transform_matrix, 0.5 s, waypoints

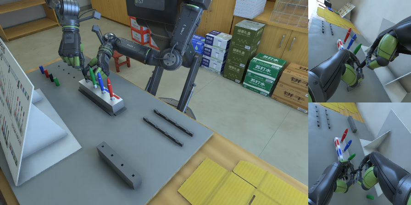R 498 -60 941, -3 1 -100, 82 57 -2, 1, tips 17 35 106, 19 56 108, 7 45 62, -11 43 56, -22 41 51. L 500 -60 898, 87 -32 -39, -35 -94 0, 0, tips 18 -37 106, 19 -57 109, 7 -45 62, -11 -43 56, -22 -42 51. Base. Camera 917 565 1361, -62 -42 -66, -54 84 -3
right matrix: -0.569 0.822 -0.032 0.498 0.822 0.569 0.009 -0.060 0.026 -0.022 -0.999 0.941; gripper: 0.001; thumb: 0.017 0.035 0.106; index: 0.019 0.056 0.108; middle: 0.007 0.045 0.062; ring: -0.011 0.043 0.056; little: -0.022 0.041 0.051
left matrix: 0.363 -0.347 0.865 0.500 -0.133 -0.938 -0.320 -0.060 0.922 0.001 -0.386 0.898; gripper: 0.000; thumb: 0.018 -0.037 0.106; index: 0.019 -0.057 0.109; middle: 0.007 -0.045 0.062; ring: -0.011 -0.043 0.056; little: -0.022 -0.042 0.051
base: 0.000 0.000 0.000

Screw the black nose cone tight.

right matrix: -0.486 0.873 -0.038 0.496 0.874 0.486 0.005 -0.061 0.022 -0.031 -0.999 0.939; gripper: 0.000; thumb: 0.022 0.061 0.088; index: 0.025 0.030 0.086; middle: 0.007 0.044 0.063; ring: -0.011 0.044 0.055
left matrix: 0.362 -0.347 0.865 0.498 -0.135 -0.938 -0.319 -0.059 0.923 -0.001 -0.386 0.897; thumb: 0.020 -0.062 0.086; index: 0.024 -0.030 0.086; middle: 0.006 -0.045 0.062; ring: -0.010 -0.043 0.056; little: -0.021 -0.041 0.052
